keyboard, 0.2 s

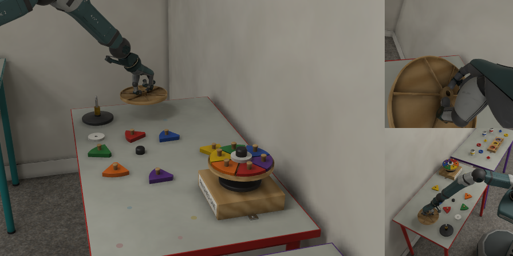R -181 668 1799, 0 100 0, 71 0 70, 11, tips 17 28 107, 18 64 108, 6 44 63. Base. Camera 761, 0 41 91, 100 0 0

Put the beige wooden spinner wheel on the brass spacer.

> a40 r18 s10 q2 x11
